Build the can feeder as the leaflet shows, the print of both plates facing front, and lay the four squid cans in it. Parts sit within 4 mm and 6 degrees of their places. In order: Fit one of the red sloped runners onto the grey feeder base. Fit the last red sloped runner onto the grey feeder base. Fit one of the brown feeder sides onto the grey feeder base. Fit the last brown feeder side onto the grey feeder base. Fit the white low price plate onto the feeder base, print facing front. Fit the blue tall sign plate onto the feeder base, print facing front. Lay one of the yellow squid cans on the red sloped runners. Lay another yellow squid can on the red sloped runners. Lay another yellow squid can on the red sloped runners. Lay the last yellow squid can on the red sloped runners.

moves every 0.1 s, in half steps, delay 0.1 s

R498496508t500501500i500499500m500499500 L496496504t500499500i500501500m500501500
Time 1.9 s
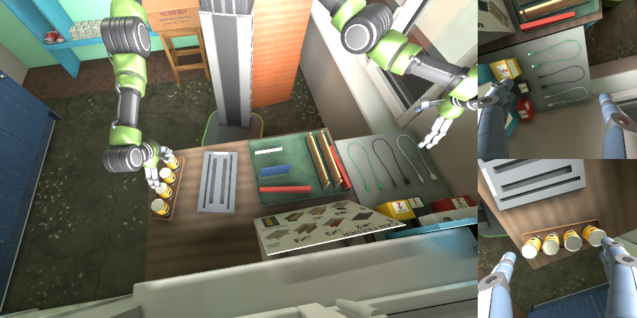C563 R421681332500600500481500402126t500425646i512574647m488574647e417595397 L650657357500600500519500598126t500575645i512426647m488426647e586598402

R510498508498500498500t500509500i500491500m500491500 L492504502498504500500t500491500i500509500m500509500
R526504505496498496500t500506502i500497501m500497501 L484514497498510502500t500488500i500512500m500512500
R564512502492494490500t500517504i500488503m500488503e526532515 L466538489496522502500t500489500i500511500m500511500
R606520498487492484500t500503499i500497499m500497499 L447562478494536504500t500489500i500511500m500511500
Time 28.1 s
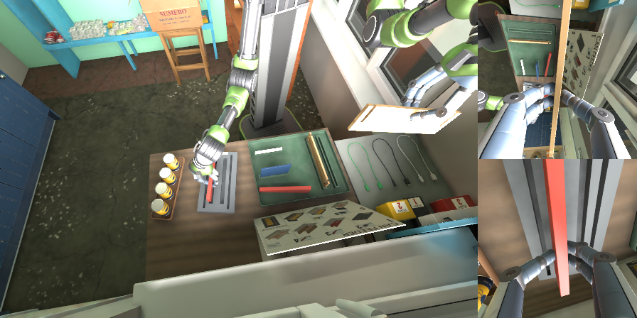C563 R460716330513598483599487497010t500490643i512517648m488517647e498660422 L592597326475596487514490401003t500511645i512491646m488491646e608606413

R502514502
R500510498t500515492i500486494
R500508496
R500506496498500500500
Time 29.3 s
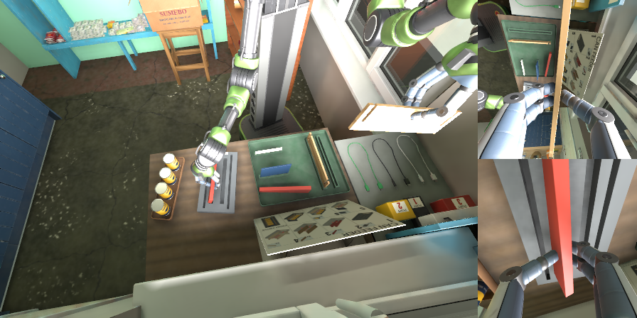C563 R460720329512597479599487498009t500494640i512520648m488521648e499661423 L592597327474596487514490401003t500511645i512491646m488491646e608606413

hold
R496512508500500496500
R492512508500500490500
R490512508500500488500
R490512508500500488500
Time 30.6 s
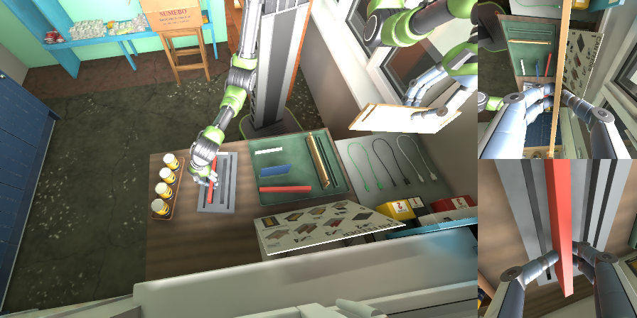C563 R459720329521595478598478498009t500494640i512520648m488521648e496660422 L592597327474596487514490401003t500511645i512491646m488491646e607606413

R498512508
R498508508
R498500508
R498488508
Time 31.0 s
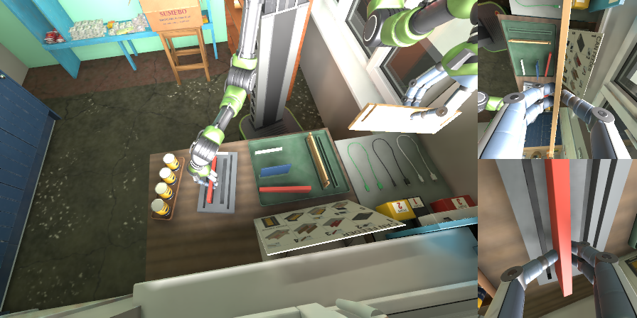C563 R459720329521595478598478498009t500494641i512520648m488520648e496660422 L592597327474596487514490401003t500511645i512491646m488491646e607606413

R500478506
R500468506t500511494i500483493m500483493
R502466504t500514492i500485494m500485494
R502472504
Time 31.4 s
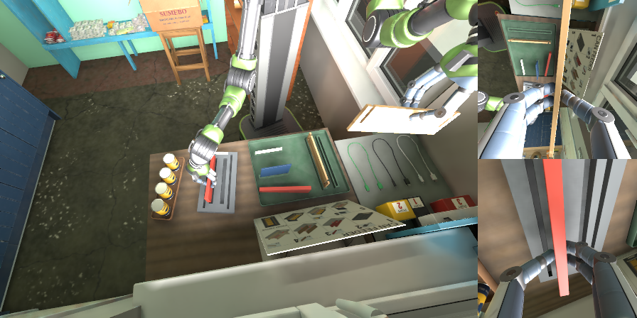C563 R458716330521595479598478498010t500490643i512517647m488517647e496660422 L592597326475596487513490401003t500511645i512491646m488491646e607606413

R502482504t500514493i500487495m500487495
hold
R500494502
Rt500515493
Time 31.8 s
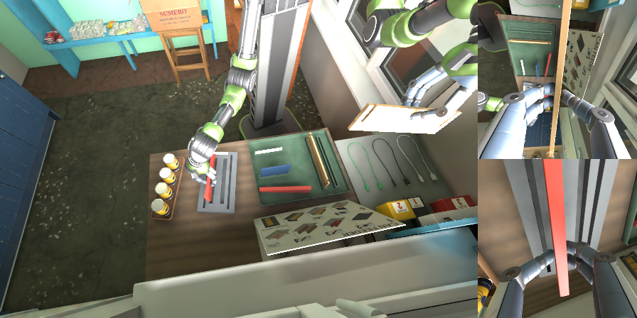C563 R459714330521595479598479498010t500490643i512517647m488517647e497660422 L592597327474596487514490401003t500511645i512491646m488491646e608606413

hold
R502496502
hold
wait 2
R508506500504500508500
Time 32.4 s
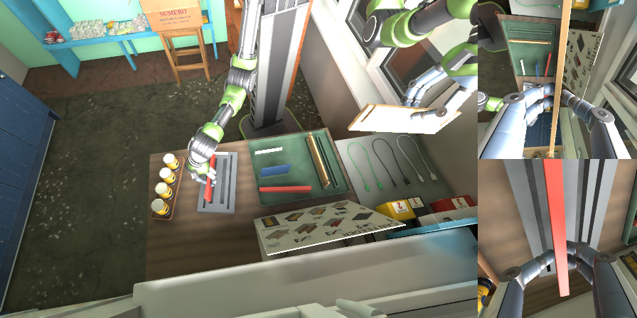C563 R459714330521595479598478498010t500490643i512517647m488517647e497660422 L592597327475596487514490401003t500511645i512491646m488491646e608606413

R512512500508500514500
R514516500508500514500
R508514500t500516492m500487496
R504512502
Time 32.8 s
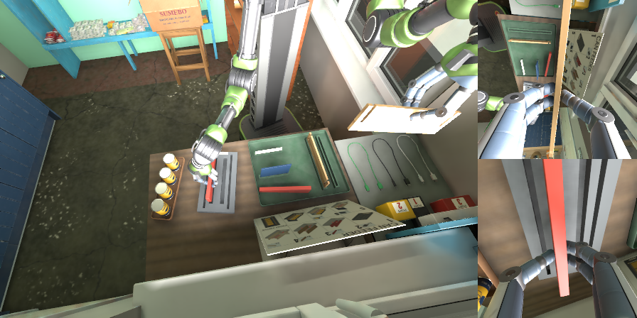C563 R460716330515597482599484497010t500490643i512517647m488517647e498660422 L592597327475596487514490401003t500511645i512491646m488491646e608606413

R500512502
R500510500
R500508496
R502508496498500500500
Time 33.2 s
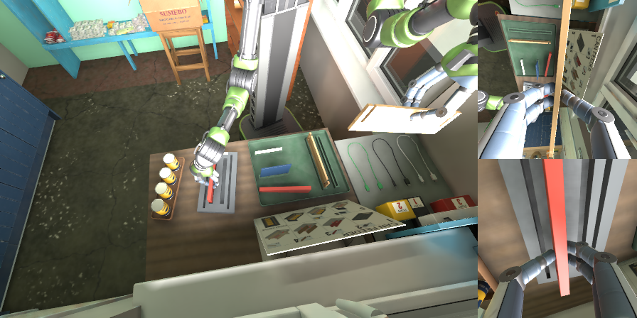C563 R460718330514597482599485497010t500490643i512517647m488518648e498660421 L592597327475596487514490401003t500511645i512491646m488491646e608606413

R502510500496500500500
R502512504
R500514506494500500500
R500512506
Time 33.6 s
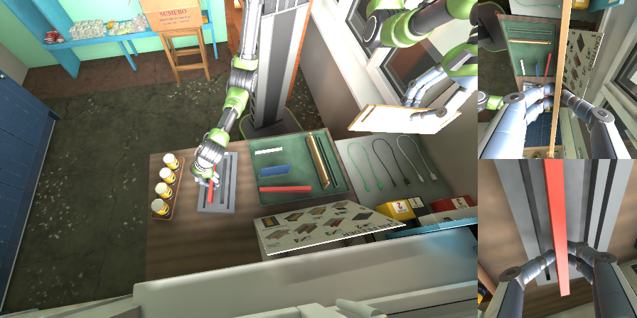C563 R460720329514597481599485497010t500490643i512517647m488518648e498660421 L592598326475596487514490401003t500511645i512491646m488491646e608606413

R500510506
hold
Rt500516491
hold
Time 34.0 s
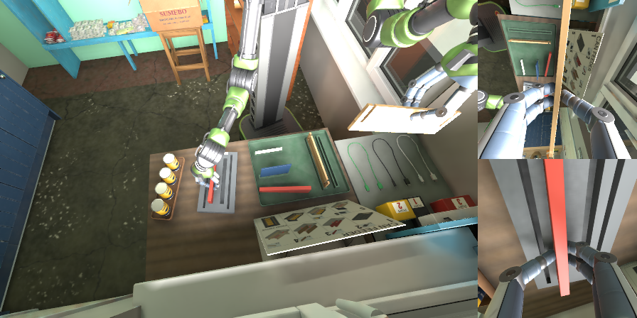C563 R460722329514597479599485498010t500490643i512517647m488518648e498661422 L592597327475596487514490401003t500511645i512491646m488491646e608606413

hold
Rt500508496i500493498m500493498
Rt500499500i500499500m500499500
Rt500498501i500501500m500501500
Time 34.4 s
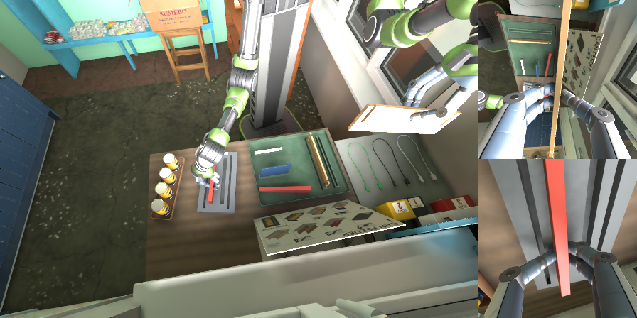C563 R460722329514597479599485498010t500491642i512518647m488518648e498661422 L592598326475596487514490401003t500511645i512491646m488491646e608606413

R502496502t500497501i500502500m500502500
R502496502t500497500i500504499m500504499
R502494502t500497499
R502484504t500496500
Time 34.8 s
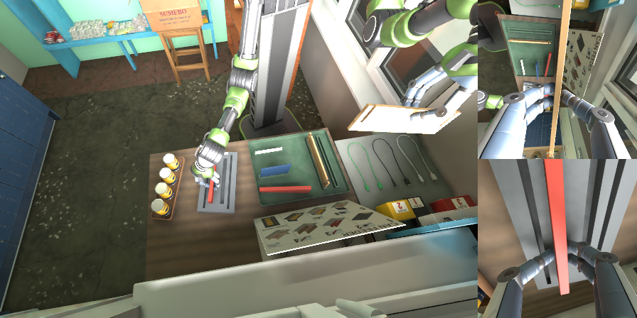C563 R460722329514597479599485498016t500487643i512520648m488521648e498661422 L592597327475596487514490401003t500511645i512491646m488491646e608606413

R502470504t500494502i500500499m500500499
R504446502t500494503i500499500m500499500
R512428500500494500500t500495502m500499500
R538426499502480502500m500499500
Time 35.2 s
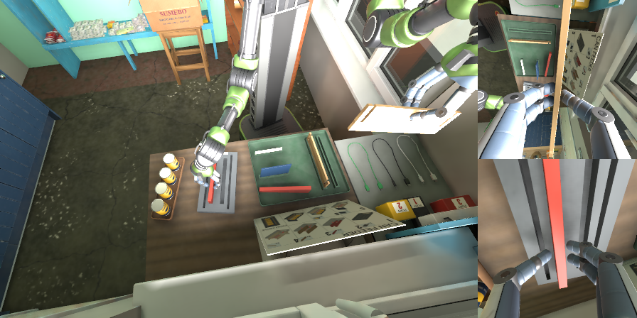C563 R460718329514597479599485498024t500481644i512522646m488522647e499661423 L592598327475596487514490401003t500511645i512491646m488491646e608606413

R572434498504460502500
R612448496508440504500t500499500
R640458493510424506500
R660470491510414506500
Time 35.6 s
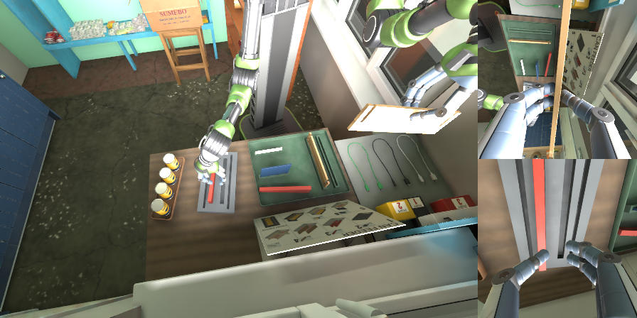C563 R470708329516597484598486515026t500479645i512522647m488522647e501662424 L592597327475596487514490401003t500511645i512491646m488491646e608606413

R668478492510410508500
R670486494508408508500
R670492492506408510500
R670498494504408510500
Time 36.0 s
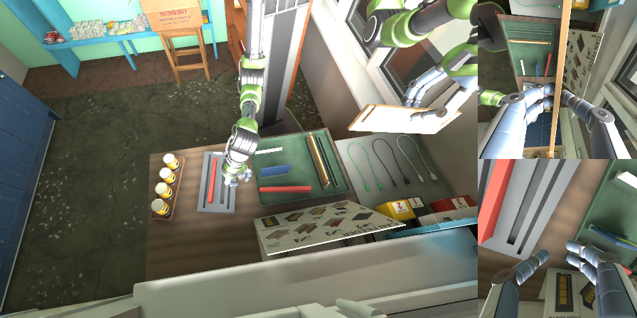C563 R497704327515599498579489560026t500478645i512522647m488522647e509662424 L592598327475596487514490401003t500511645i512491646m488491646e608606413

R670504492502410510500
R666514494502412510500
R658522495500416510500
R632534496500430508500
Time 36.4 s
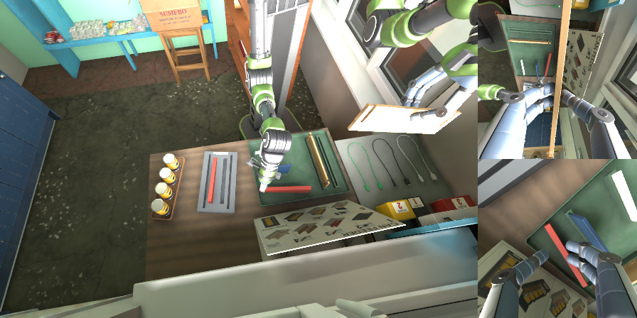C563 R525704326507600506539491592026t500478645i512522647m488522647e516662424 L592597327475596487514490401003t500511645i512491646m488491646e607606413

R602540499498446506500
R562540500498468502500
R530534501498484500500
R510522502
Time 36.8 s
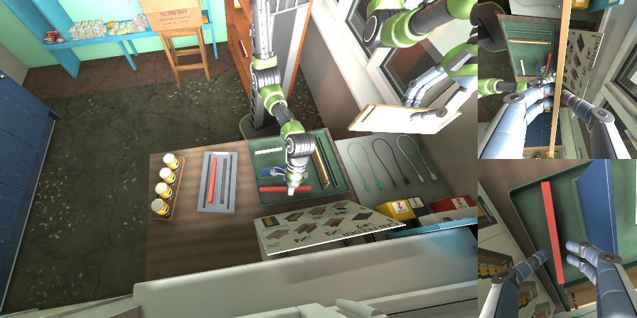C563 R544711326500600508506492600026t500478645i512522647m488522647e521661422 L592598326474596487514490401003t500511645i512491646m488491646e607606413

R502512502
hold
R500500502500500500500
hold
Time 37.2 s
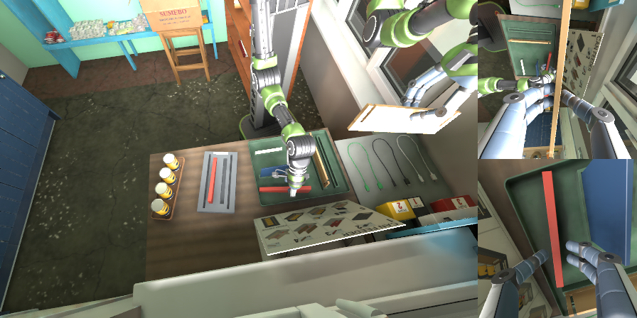C563 R545714326500600507503493600026t500478645i512522647m488522647e521661423 L592597327475596487514490401003t500511645i512491646m488491646e607606413

hold
hold
R500514502t500497500i500502500m500502500
R500530500
R500544500i500502500m500502500
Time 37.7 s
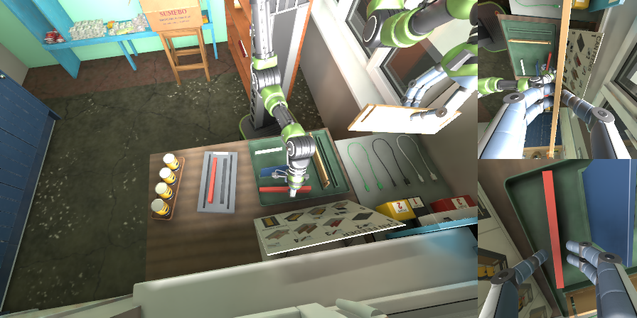C563 R545714325500600508503492600027t500478645i512522647m488522647e521661422 L592598327475596487514490401003t500511645i512491646m488491646e607606413

R500544500
R500536500
R502526502
hold
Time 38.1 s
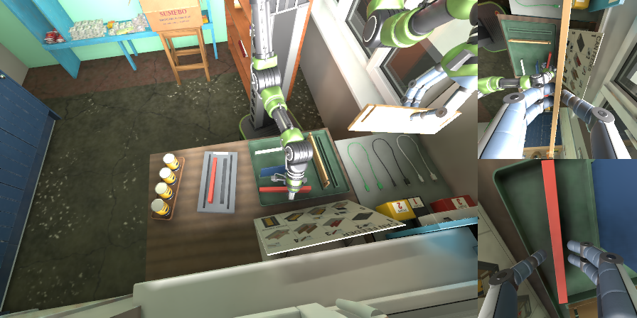C563 R544722325500600508503492600031t500475645i512524647m488524647e521661422 L592598326475596487514490401003t500511645i512491646m488491646e607606413

hold
R500500504
hold
hold
Rt500504501i500494500m500494500
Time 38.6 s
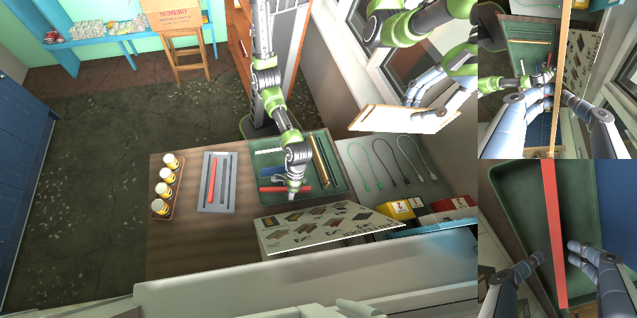C563 R544724325500600507503492600031t500475645i512524647m488524647e521661422 L592597327475596487514490401003t500511645i512491646m488491646e607606413

hold
Rt500505500i500494500m500494500
Rt500506500i500494500m500494500
Rt500506500i500494500m500494500
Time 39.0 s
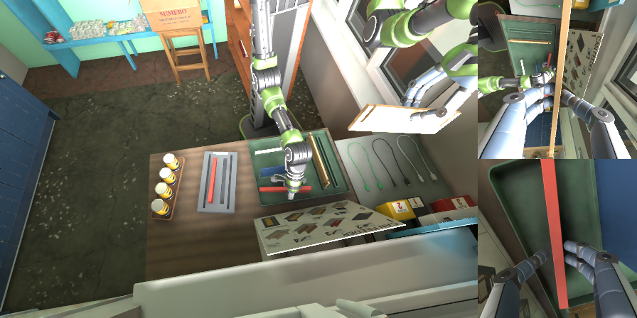C563 R544724325500600508503492600022t500479646i512518647m488518647e521661422 L592598327475596487514490401003t500511645i512491646m488491646e607606413

Rt500506500i500494500m500494500
Rt500506500i500494500m500494500
Rt500505498i500496498m500496498
Rt500510495i500492496m500492496
Rt500515492i500488494m500488494
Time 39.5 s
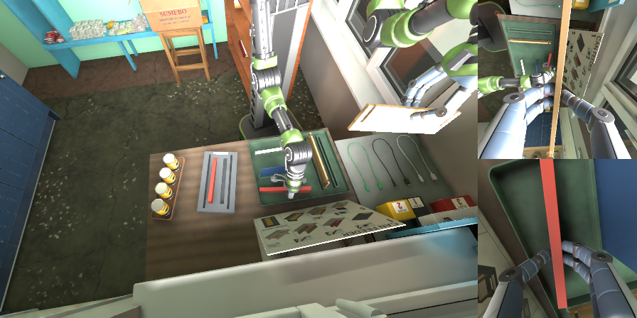C563 R544723325500600507503493600012t500484647i512514648m488514648e521661422 L592597327475596487514490401003t500511645i512491646m488491646e607606413

Rt500515493
hold
hold
hold
hold
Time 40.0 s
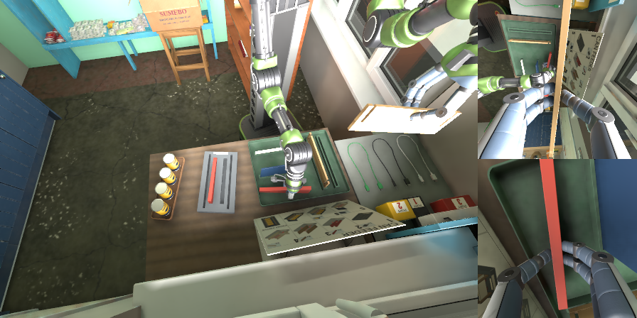C563 R544724325500600508503492600010t500485645i512513647m488513647e521661422 L592597327475596487514490401003t500511645i512491646m488491646e607606413

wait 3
R502490502
R502474502
R492454504500506500500
R474432505500516500500
R440422510500538502500
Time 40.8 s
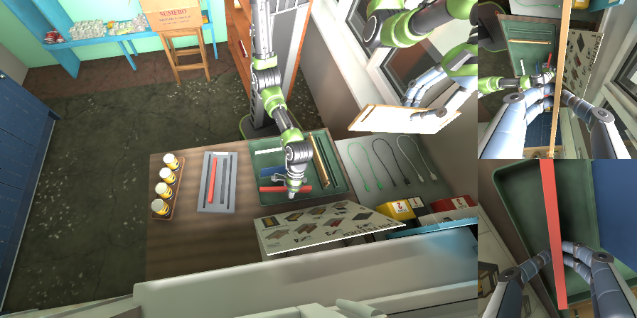C563 R545722325500600508503492600010t500485645i512513647m488513647e521661422 L592598326475596487514490401003t500511645i512491646m488491646e607606413

R399418515500564502500
R363426519500586502500
R341436523502602502500
R329446526502610502500
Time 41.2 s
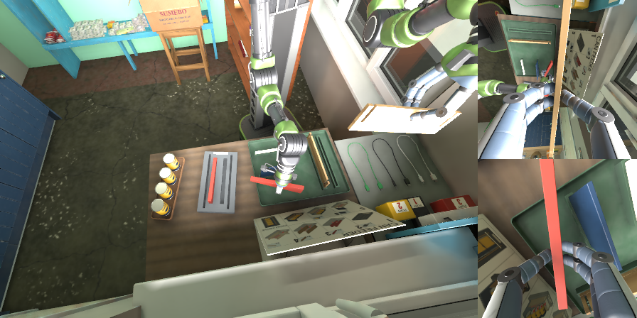C563 R531708326502600507533493594010t500485645i512513647m488513647e518662424 L592597327474596487514490401003t500511645i512491646m488491646e607606413

R321456526504614502500
R319466526504616502500
R321476526504616502500
R333490524504608502500
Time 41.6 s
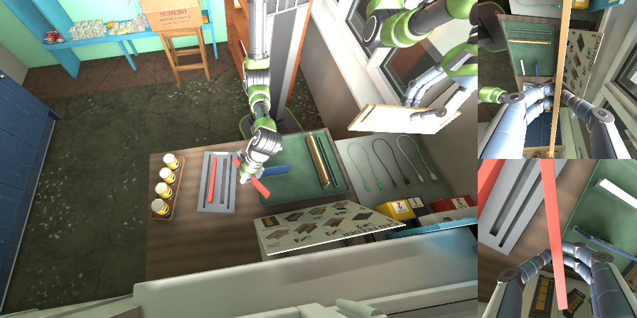C563 R502701330507600506582491556010t500485645i512513647m488513647e512661422 L592597327474596487514490401003t500511645i512491646m488491646e607606413

R355508523504592502500
R391520518502568502500
R436528514502542502500
R470524507
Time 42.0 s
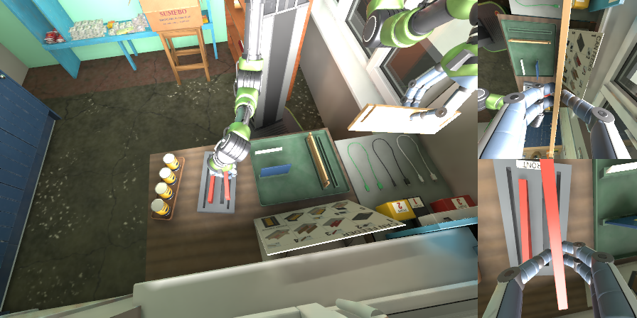C563 R479701333509600504599491509010t500485645i512513647m488513647e504659417 L592597326475596487514490401003t500511645i512491646m488491646e608606413

R490516504500508502500
hold
hold
hold
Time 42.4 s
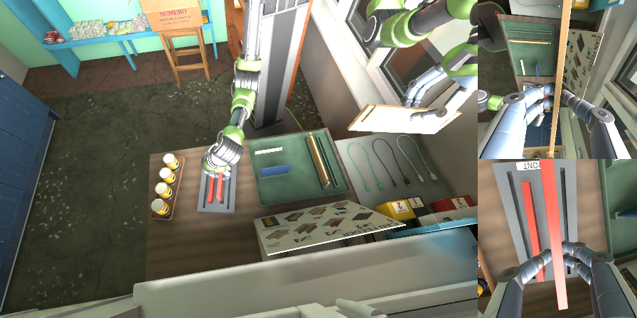C563 R473705334509600503600492495010t500485645i512513647m488513647e503658416 L592598327474596487514490401003t500511645i512491646m488491646e608606413

R504508504502500502500
R504518504504500502500
R506530502
R504536502
